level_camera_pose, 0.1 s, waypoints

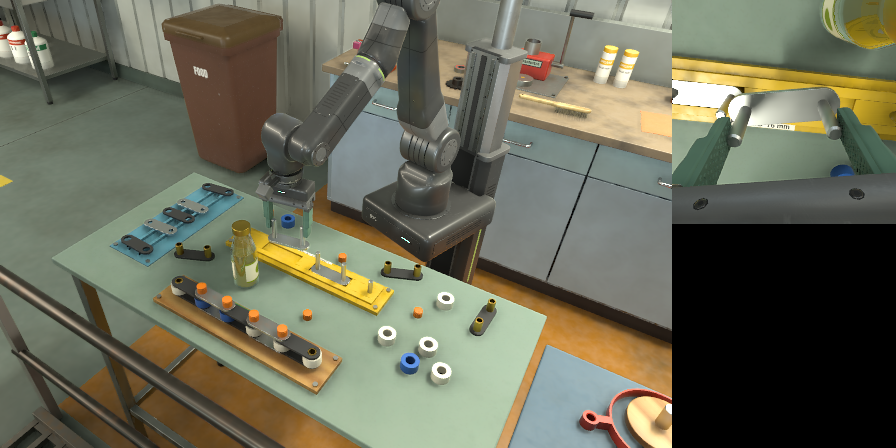R -85 697 903, 0 100 0, -94 0 35, 80. Base. Camera 1689, 2 61 80, 100 -3 0
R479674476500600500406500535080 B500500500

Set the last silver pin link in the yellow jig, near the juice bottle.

R474681484500600500411500546070 B501499500
